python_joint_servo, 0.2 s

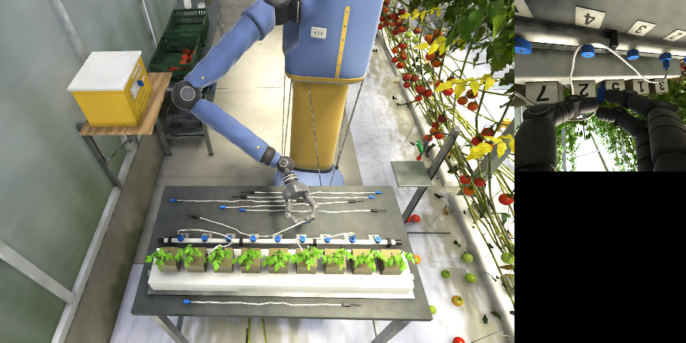R joints 69 38 -122 108 39 -41 -14, 812 -33 919, 84 42 -34, -40 91 13, 1, tips 0 -14 158, 15 15 160, -15 4 159. Torso joints 857. Base. Camera 1507 -84 2056, -63 -13 -77, -15 99 -4
arm.servo_j([1.198, 0.670, -2.137, 1.877, 0.678, -0.720, -0.240])
arm.gripper.move(0.001)
arm.move_thumb(0.000, -0.014, 0.158)
arm.move_index(0.015, 0.015, 0.160)
arm.move_middle(-0.015, 0.004, 0.159)
torso.move(0.857)
base.move(0.000, 0.000, 0.000)

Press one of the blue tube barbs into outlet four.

arm.servo_j([1.144, 0.643, -2.142, 1.799, 0.828, -0.634, -0.446])
arm.gripper.move(0.000)
arm.move_thumb(0.000, -0.009, 0.155)
arm.move_index(0.015, 0.009, 0.157)
arm.move_middle(-0.015, 0.001, 0.157)
